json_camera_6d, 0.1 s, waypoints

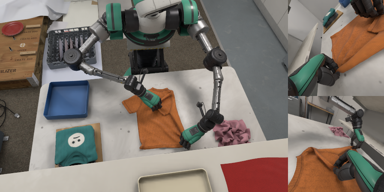R 71 45 1231, 23 41 88, 81 41 -41, 0, tips 13 46 121, 17 58 126, 4 56 125, -13 49 122, -28 52 109. L 222 234 1129, 3 63 77, 95 -27 19, 0, tips 17 -43 121, 21 -59 125, 4 -58 124, -12 -56 122, -28 -58 109. Base. Camera 1093, 2 -53 -85
{"right": {"position": [0.071, 0.045, 1.231], "rotation": [0.532, -0.812, 0.240, 0.814, 0.414, -0.407], "gripper": 0.000, "thumb": [0.013, 0.046, 0.121], "index": [0.017, 0.058, 0.126], "middle": [0.004, 0.056, 0.125], "ring": [-0.013, 0.049, 0.122], "little": [-0.028, 0.052, 0.109]}, "left": {"position": [0.222, 0.234, 1.129], "rotation": [-0.323, -0.728, 0.605, 0.946, -0.265, 0.186], "gripper": 0.000, "thumb": [0.017, -0.043, 0.121], "index": [0.021, -0.059, 0.125], "middle": [0.004, -0.058, 0.124], "ring": [-0.012, -0.056, 0.122], "little": [-0.028, -0.058, 0.109]}, "base": [0.000, 0.000, 0.000]}

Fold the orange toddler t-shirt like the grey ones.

{"right": {"position": [0.071, 0.045, 1.231], "rotation": [0.538, -0.806, 0.246, 0.813, 0.419, -0.404], "gripper": 0.000, "thumb": [0.019, 0.068, 0.110], "index": [0.020, 0.039, 0.118], "middle": [0.005, 0.047, 0.121], "ring": [-0.013, 0.050, 0.122], "little": [-0.028, 0.052, 0.109]}, "left": {"position": [0.222, 0.236, 1.131], "rotation": [-0.323, -0.723, 0.611, 0.946, -0.273, 0.177], "gripper": 0.000, "thumb": [0.018, -0.065, 0.111], "index": [0.020, -0.043, 0.119], "middle": [0.005, -0.051, 0.121], "ring": [-0.012, -0.056, 0.122], "little": [-0.028, -0.058, 0.109]}, "base": [0.000, 0.000, 0.000]}
